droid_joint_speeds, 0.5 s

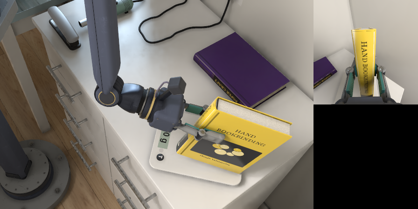R joints 5 60 -22 110 -18 -69 -157, 681 -157 181, 97 -4 -25, -5 -100 -1, 31. Camera 594 -551 817, -5 56 -83, 99 16 4

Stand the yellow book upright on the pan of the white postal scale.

[-0.10, 0.50, -0.10, 0.00, 0.42, -0.84, 0.05, 0.99]
